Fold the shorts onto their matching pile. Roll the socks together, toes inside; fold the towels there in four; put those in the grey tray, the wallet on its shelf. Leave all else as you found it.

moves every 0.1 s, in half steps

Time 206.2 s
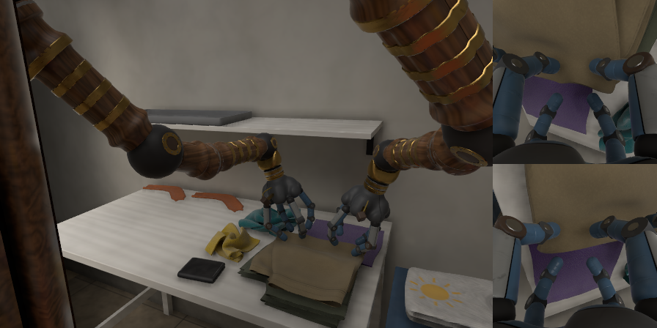C515 R573615467472594520474472592064t500458679i542500679m500542679r458500679e580515354 L537615486533594489409528469064t500542679i542499679m500458679r458500679e455533408

R502458490 L491462496
R502450486 L487454493
R498448479502500499500 L479450491503500501500
R493452474503502496500e520490465 L473454487506498499500
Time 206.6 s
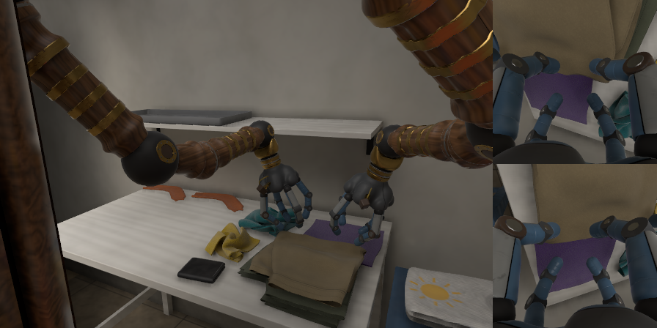C515 R573605464473594521474472592064t500458679i542500679m500542679r458500679e584514348 L534605485533594491409529469064t500542679i542499679m500458679r458500679e453535405

R491458471506502495500e519494459 L464462483508498498500
R487466466506502495500 L456468480511498499500
R484474465506502495500 L454472481511498499500
R482476466506500495500 L451476480509500500500
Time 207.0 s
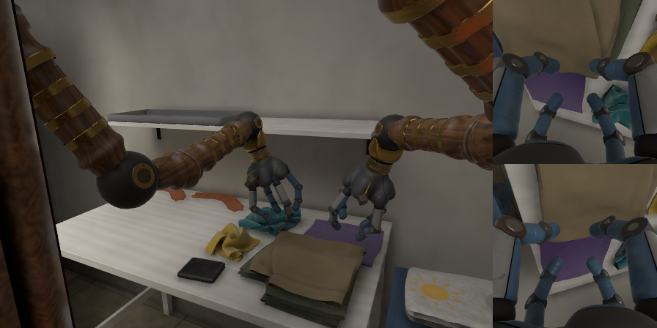C515 R571598457478594527474468591064t500458679i542500679m500542679r458500679e587514336 L525597481534594499410532470064t500542679i542499679m500458679r458500679e444543396

R484480465506500495500 L450480481508500498500
R484482465506502495500 L448482482508498498500
R483484464506502495500 L445486481511498499500
R483486464506502495500e500504457 L444488484511498499500
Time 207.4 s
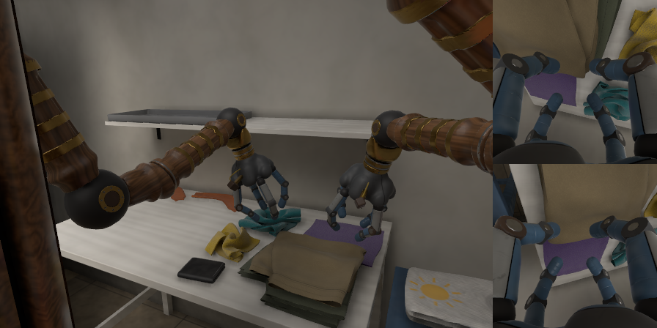C515 R568594449483593532474464590064t500458679i542500679m500542679r458500679e587516324 L514594477535593508411535472064t500542679i542499679m500458679r458500679e432550389

R485488463506500495500 L443492487508498498500
R488490464504500495500 L443496489506498499500
R489494465503500496500 L444500493507500501500
R488494468501500497500 L444500496505500502500
